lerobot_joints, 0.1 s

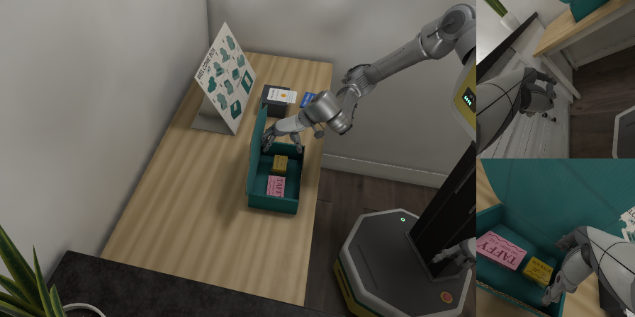R joints 23 32 -41 115 4 -96 71, 587 -214 878, 0 0 -100, 93 -37 0, 103, tips 9 -9 133, 25 111 135, 7 111 136, -11 111 132. L joints -8 67 -95 136 -56 -79 106, 170 247 801, 9 1 -100, -100 0 -9, 0, tips 27 -85 102, 31 -119 131, 5 -44 69, -11 -40 63. Torso joints 785. Base. Camera 895 599 1806, -12 -65 -75, -98 18 0
{"right_j1.pos": 22.9, "right_j2.pos": 31.9, "right_j3.pos": -41.2, "right_j4.pos": 115.4, "right_j5.pos": 4.4, "right_j6.pos": -96.4, "right_j7.pos": 71.3, "right_grip.pos": 100, "right_thumb_x.pos": 8.9, "right_thumb_y.pos": -8.8, "right_thumb_z.pos": 133.3, "right_index_x.pos": 25.2, "right_index_y.pos": 110.6, "right_index_z.pos": 135.5, "right_middle_x.pos": 6.6, "right_middle_y.pos": 111.2, "right_middle_z.pos": 135.6, "right_ring_x.pos": -11.4, "right_ring_y.pos": 111.2, "right_ring_z.pos": 131.6, "left_j1.pos": -8.2, "left_j2.pos": 66.6, "left_j3.pos": -95.2, "left_j4.pos": 135.9, "left_j5.pos": -56.4, "left_j6.pos": -78.6, "left_j7.pos": 106.3, "left_grip.pos": 0, "left_thumb_x.pos": 27.2, "left_thumb_y.pos": -85.4, "left_thumb_z.pos": 101.7, "left_index_x.pos": 31.1, "left_index_y.pos": -118.7, "left_index_z.pos": 131.4, "left_middle_x.pos": 5.3, "left_middle_y.pos": -44.1, "left_middle_z.pos": 69.4, "left_ring_x.pos": -10.8, "left_ring_y.pos": -40.4, "left_ring_z.pos": 63.1, "t1.pos": 785.1, "forward.pos": 0.0, "left.pos": 0.0, "turn_left.pos": 0.0}

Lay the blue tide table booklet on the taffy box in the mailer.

{"right_j1.pos": 19.1, "right_j2.pos": 37.5, "right_j3.pos": -37.2, "right_j4.pos": 123.7, "right_j5.pos": 7.1, "right_j6.pos": -99.3, "right_j7.pos": 70.9, "right_grip.pos": 100, "right_thumb_x.pos": 8.9, "right_thumb_y.pos": -8.6, "right_thumb_z.pos": 133.8, "right_index_x.pos": 25.1, "right_index_y.pos": 110.4, "right_index_z.pos": 135.6, "right_middle_x.pos": 6.5, "right_middle_y.pos": 111.3, "right_middle_z.pos": 134.8, "right_ring_x.pos": -11.4, "right_ring_y.pos": 111.0, "right_ring_z.pos": 131.5, "left_j1.pos": -8.2, "left_j2.pos": 66.6, "left_j3.pos": -95.3, "left_j4.pos": 135.9, "left_j5.pos": -56.5, "left_j6.pos": -78.7, "left_j7.pos": 106.2, "left_grip.pos": 0, "left_thumb_x.pos": 27.7, "left_thumb_y.pos": -86.2, "left_thumb_z.pos": 101.3, "left_index_x.pos": 31.4, "left_index_y.pos": -117.9, "left_index_z.pos": 131.4, "left_middle_x.pos": 5.5, "left_middle_y.pos": -43.6, "left_middle_z.pos": 69.8, "left_ring_x.pos": -11.0, "left_ring_y.pos": -40.3, "left_ring_z.pos": 63.0, "t1.pos": 784.8, "forward.pos": -0.1, "left.pos": 0.0, "turn_left.pos": 0.0}
